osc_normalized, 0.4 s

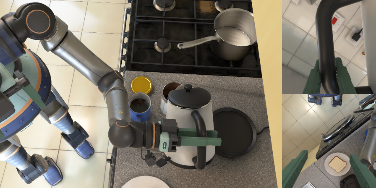R 343 64 454, 0 0 -100, 0 100 0, 80. L 606 381 279, 67 74 -7, -60 48 -64, 23. Camera 635 120 944, -33 28 -90, 66 75 -1

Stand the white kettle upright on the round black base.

[0.000, 0.000, 0.000, 0.000, 0.000, 0.000, -1.00, 0.284, 0.203, -0.078, 0.249, 0.321, -0.109, 0.97]
